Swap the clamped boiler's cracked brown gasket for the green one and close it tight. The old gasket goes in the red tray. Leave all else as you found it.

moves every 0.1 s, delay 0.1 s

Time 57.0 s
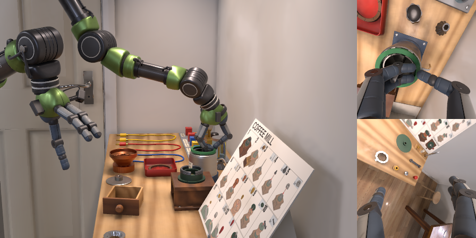C513 R445574499552577463553437443126t500425646i512574647m488574647e357544558 L528612629500600500595500531003t500509628i512490630m488490631e432530648

Lt500503500i500498500m500498500
Lt500504500i500496500m500496500
L499498500t500505500i500495500m500495500
L499493500i500494500m500495500
L498486500m500496500
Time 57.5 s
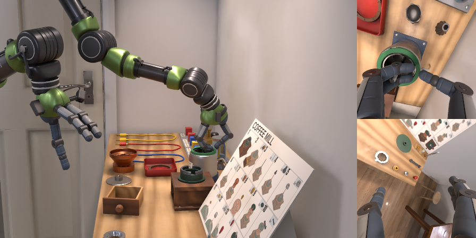C513 R445574499552577463553437443126t500425646i512574647m488574647e357544558 L528612629500600500595500531010t500514628i512488630m488486630e432530648

L498476500i500496501m500497500
L498468500i500497501m500498500
L499463500m500499500
L500464501i500499500m500501500
L499475501t500501501i500501500
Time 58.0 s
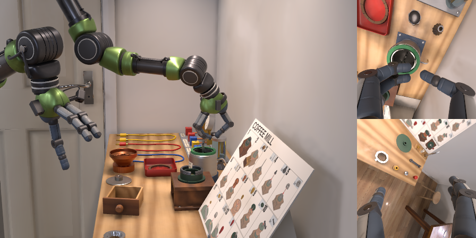C513 R445574499552577463553437443126t500425646i512574647m488574647e357544558 L528601628500600500595500531016t500515628i512482631m488482630e429532649

L499486501t500502501i500502500
hold
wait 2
Lt500501501
Lt500507507i500493506m500494506
Lt500525517i500476516m500476516
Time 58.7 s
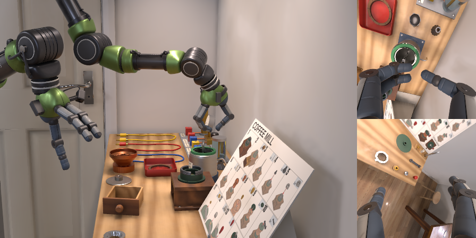C513 R445574499552577463553437443126t500425646i512574647m488574647e357544558 L528596629500600500595500531017t500517629i512484631m488484631e428532649

Lt500545517i500460517m500461517
Lt500547510i500454510m500454510
hold
Lt500519497i500480498m500481499
Lt500508498i500490498m500489498
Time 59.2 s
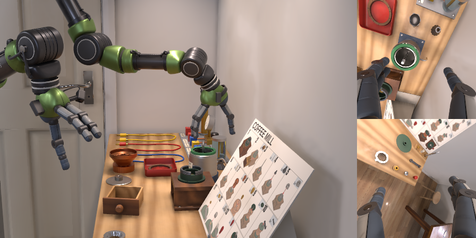C513 R445574499552577463553437443126t500425646i512574647m488574647e357544558 L528596629500600500595500531119t500569647i512434648m488434648e428532649

hold
L496499500t500496500i500503499m500503499
L481499499t500488500i500511500m500511500
L462499497t500488500i500511500m500512500
L444500496500499500500t500489500i500511500m500511500
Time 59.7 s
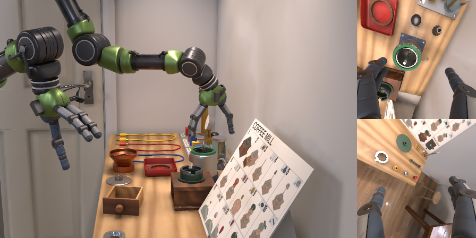C513 R445574499552577463553437443126t500425646i512574647m488574647e357544558 L525596628500600500595500531115t500567646i512435647m488435647e427533649

L434500495t500489500i500510500m500511500
L430500495t500489500i500510500m500511500
L430500494t500489500i500510500m500511500
L430500494500499500500t500489500i500511500m500511500
L431500494t500489500i500511500m500511500
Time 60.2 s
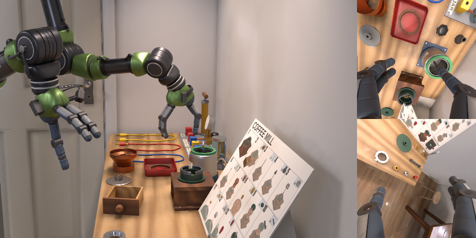C513 R445574499552577463553437443126t500425646i512574647m488574647e357544558 L498596625501600500595499532084t500551646i512450647m488451647e404542654

L430500495t500489500i500511500m500511500
L430500495500499501500t500489500i500511500m500512500
L429500495t500493500i500507500m500506500
L431501495t500493499i500506499m500506499
L435510495t500497500m500503500
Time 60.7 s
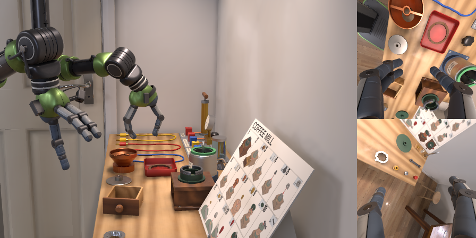C513 R445574499552577463553437443126t500425646i512574647m488574647e358544558 L469596622501600500594499533055t500536646i512464647m488465647e382544664

L444522496t500493499i500505499m500505499
L462538497500499501500t500484496i500512498m500512498
L479550499t500496499i500502500m500503500
L492550500t500504501m500499501
L497542500i500496501m500495501
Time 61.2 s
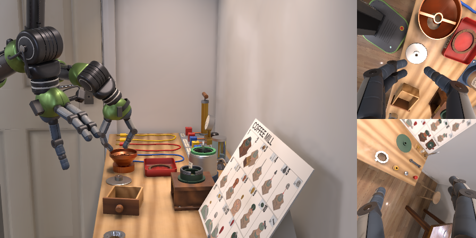C513 R445573499552577463553437443126t500425646i512574647m488574647e358544558 L451609621500600501594500534035t500525644i512472646m488473646e373542674

L499526500t500505501
hold
L499503501
hold
hold
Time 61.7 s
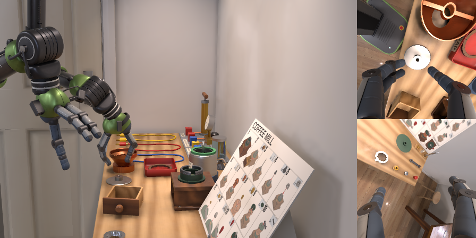C513 R445574499552577463553437443126t500425646i512574647m488574647e358544558 L451618621500600500594500534046t500532645i512469646m488469647e374542673

hold
L502513501t500498500i500501500m500502500
L504526501t500493498i500505499m500505499
L503533501t500497500i500502500m500502500
L502530500t500493498i500506499m500506499
L499524501t500503501i500499501m500499501
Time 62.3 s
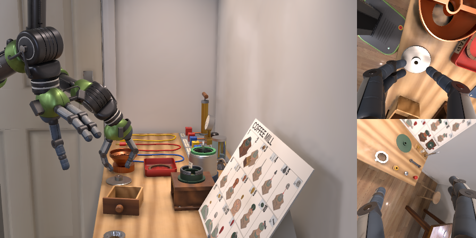C513 R445574499552577463553437443126t500425646i512574647m488574647e358544558 L452624621500600500594500534039t500527644i512472646m488472646e376543672

L499518501t500503501
L499510501
Lm500499500
hold
hold
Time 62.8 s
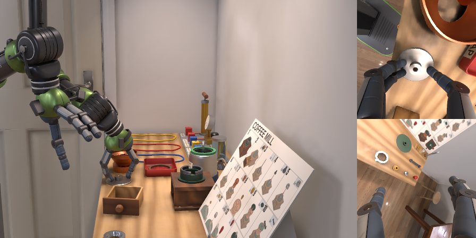C513 R445574499552577463553437443126t500425646i512574647m488574647e358544558 L452632621500600500594500534041t500530645i512472647m488471647e377543670

Lt500495500i500505500m500505500
hold
Lt500495500i500505500m500505500
Lt500495500i500505500m500505500
Lt500495500i500505500m500505500
Lt500495500i500505500m500505500
